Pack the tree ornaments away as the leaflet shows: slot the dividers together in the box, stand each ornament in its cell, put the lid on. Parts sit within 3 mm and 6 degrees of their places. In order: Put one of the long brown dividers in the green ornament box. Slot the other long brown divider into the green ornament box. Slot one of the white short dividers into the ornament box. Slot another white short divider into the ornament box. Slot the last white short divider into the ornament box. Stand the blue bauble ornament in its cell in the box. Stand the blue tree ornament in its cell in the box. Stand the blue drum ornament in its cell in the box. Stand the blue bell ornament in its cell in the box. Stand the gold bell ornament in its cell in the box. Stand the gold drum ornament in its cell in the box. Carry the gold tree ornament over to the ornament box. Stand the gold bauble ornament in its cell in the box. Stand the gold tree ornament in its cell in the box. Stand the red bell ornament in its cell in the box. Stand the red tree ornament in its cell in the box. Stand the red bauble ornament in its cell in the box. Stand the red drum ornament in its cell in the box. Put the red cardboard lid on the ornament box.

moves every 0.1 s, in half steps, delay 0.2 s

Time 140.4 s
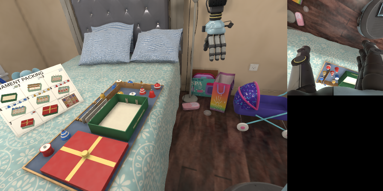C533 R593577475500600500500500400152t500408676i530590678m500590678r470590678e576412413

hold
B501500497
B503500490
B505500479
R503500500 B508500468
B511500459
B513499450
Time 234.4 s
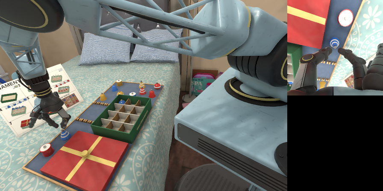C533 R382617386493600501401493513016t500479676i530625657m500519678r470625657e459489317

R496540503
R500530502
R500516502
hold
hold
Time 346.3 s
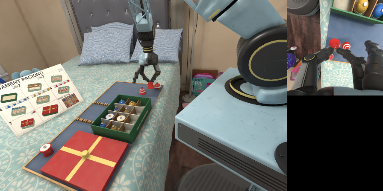C533 R497605463497600501403497524007t500483676i530597675m500514678r470598675e494450386

R464500405500530500500i500504498r500504498e486486422
R462502405498528500500i500503498r500503498e489488424
R463500405498528498500e492490420
R464500403498528498500i500502499r500502499
R462500403498528500500i500502499r500502499
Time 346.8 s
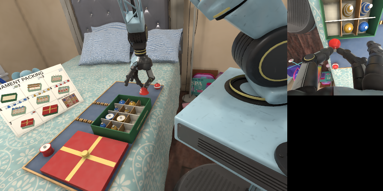C533 R488603438498600502414497550008t500483676i530603672m500514678r470603672e490445363

R461500405498528500500i500502499r500502499
R463500405500528500500
R463500405500528500500e504498416
R463500407498528500500e506500416
R463500407498528500500e509504414
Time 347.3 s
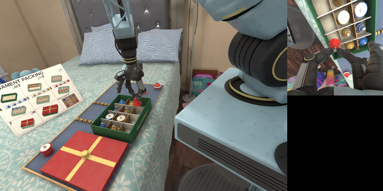C533 R477603412499600502430498572008t500483676i530606671m500514678r470606671e489443339

R463504405498528500500e509508414
R465508407500526500500e508512418
R471514426500522500500e497524423
R480516449498518500500e488534432
R489512474498510500500e491524461
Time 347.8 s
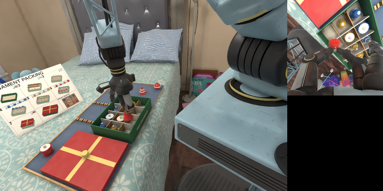C533 R467603386499600502452498588008t500483676i530606671m500514678r470606671e491445316

Re495508489
hold
hold
R502520500498500500500
R506542503496500500500
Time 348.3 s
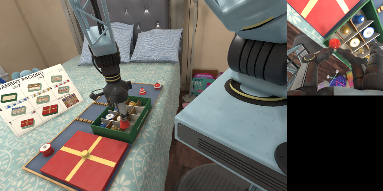C533 R464606379500600502460498592008t500483676i530606671m500514678r470606671e489450306

R503560504
R502564500
R502552498
R500534500
R500522502
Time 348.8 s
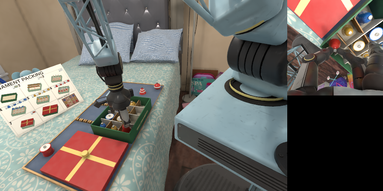C533 R465617380501600500460500591008t500483676i530606671m500514678r470606671e481457311

R500516500
R500508500
hold
hold
Rt500502499m500498499
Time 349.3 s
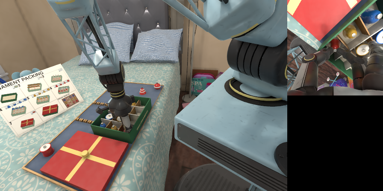C533 R465624380500600500460500591008t500483676i530606671m500514678r470606671e477461313

Rt500501500m500499500
Rt500499500m500501500
hold
Rt500498500m500501500
Rt500498500m500501500
Rt500498500m500502500
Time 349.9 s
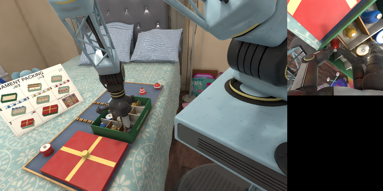C533 R465624380500600500460500592010t500482676i530606671m500516678r470606671e477461313

Ri500507496r500507496
Ri500513491r500513491
Ri500514490r500514490
Ri500511492r500511492
R500498500i500507494r500507494
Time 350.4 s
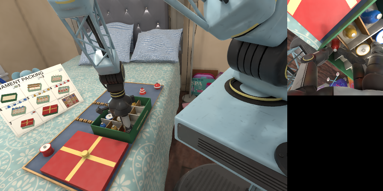C533 R465624380500600500460500591014t500480676i530615665m500518678r470615665e477461313

hold
R500496500i500503497r500503497
R500482500i500503497r500504496
R500458500500494500500
R504450517500484500500r500505496
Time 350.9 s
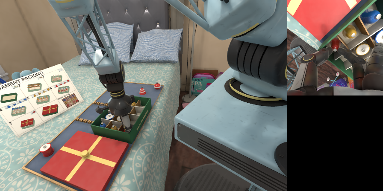C533 R465623380500600500460500591014t500480676i530621660m500518678r470621660e477461313

R509460543502474500500i500503497
R513480572502466500500r500503497
R517492591500462500500i500503497
R516498599500462502500i500503497
R516500599502462502500i500503497e488498593
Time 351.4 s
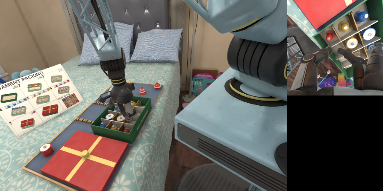C533 R467614391499600501441499580014t500480676i530619662m500518678r470625656e482454318

R518500599502462500500i500503497e493500592
R518500599502462502500i500503497e495502588
R518500599502462502500e497504586
R518500597502464502500i500505496
R518500599502464502500i500506495
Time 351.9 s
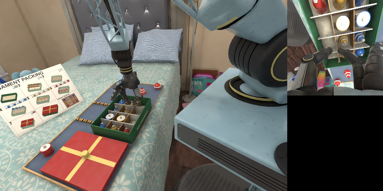C533 R472614418498600501416498554014t500480676i530616665m500518678r470625656e478454343

R518500599502462502500i500505496
R518498599502462502500i500505496
R518498599502464502500i500505496
R518500599502462502500i500505496e517512587
R518500597501462504500
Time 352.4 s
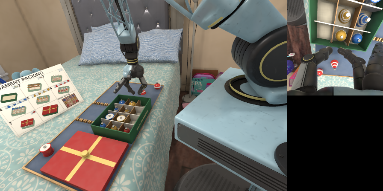C533 R476613445496600500402496520014t500480676i530621661m500518678r470625656e479457366

R518502599501464504500
R518506601500464502500i500502498
R513512588500468502500
R510518562502474502500
R506514533502482502500
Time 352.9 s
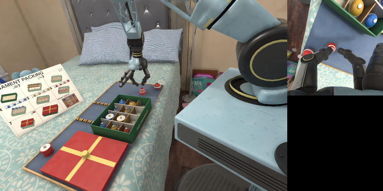C533 R481614472494600499401494485014t500480676i530623659m500518678r470625656e483463389

R502506512502492502500
hold
hold
hold
hold
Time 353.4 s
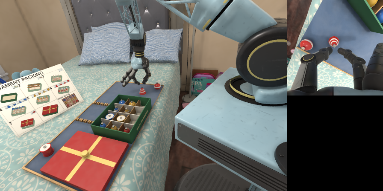C533 R482617478493600498404493474014t500480676i530623659m500518678r470625656e485466398

R500516498t500499500m500501500
R500534498t500495500m500505500
R500538498
R502530500
R502516500m500501500
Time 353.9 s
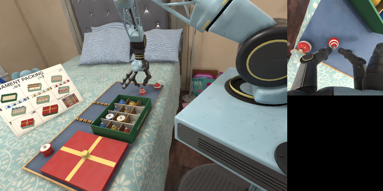C533 R482622478493600498404493474019t500478676i530623659m500520678r470625656e485468399

hold
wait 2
Rt500502500i500502498m500498500
Rt500506500m500495500
R500500500m500495500
Rt500506500m500495500
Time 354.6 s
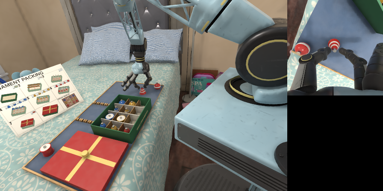C533 R482625478493600499404493474022t500476676i530623659m500522678r470625656e484471401

Rt500506500m500495500
Rt500506500m500495500
Rt500506500m500495500
Rt500503499i500502498m500495498r500499501
Rt500505497i500499500m500490495r500494505
Rt500509495i500495504m500484492r500493506
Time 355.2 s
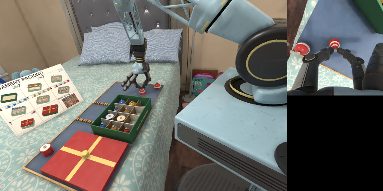C533 R482625478493600499404493474008t500484677i530622659m500515679r470625656e484471401

Ri500493506m500485493r500493506
Rt500510496i500494504r500492506
Ri500495503m500486494r500492506
Ri500496503r500492506
R500498500i500492505r500492505
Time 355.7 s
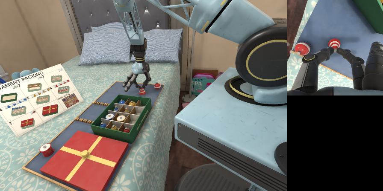C533 R482625478493600499404493474006t500484676i530613667m500514678r470617664e484471401

R500496500i500493504r500492505
R500496500i500497501r500492505
R500494500i500497501r500492504
R500492500i500495502
Ri500493503
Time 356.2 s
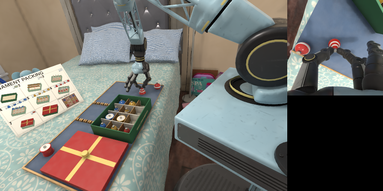C533 R482624478493600499404493474006t500484676i530603672m500514678r470604672e484471400

Ri500494503r500496502
hold
hold
R500472500t500508497i500498501m500488496e511480491
R500442500500498500500t500507498m500490497r500499500
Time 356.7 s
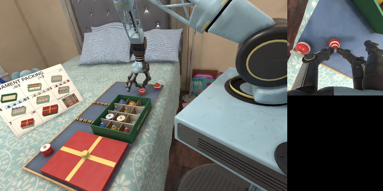C533 R482623478493600499404493474006t500484676i530596676m500514678r470596676e484470400

R502424500500488500500t500506498m500491497
R500424498500476500500t500505498i500500499m500492497r500501499
R498438486498470500500i500502499r500503499
R498456469498466500500i500505498m500493497r500504498
R496478449500462498500t500504498i500506498r500505498
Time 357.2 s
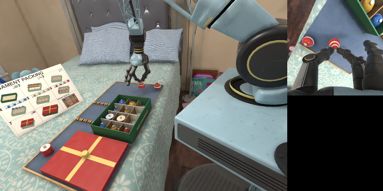C533 R482609478493600498406493465007t500484676i530594676m500515678r470594676e489461395

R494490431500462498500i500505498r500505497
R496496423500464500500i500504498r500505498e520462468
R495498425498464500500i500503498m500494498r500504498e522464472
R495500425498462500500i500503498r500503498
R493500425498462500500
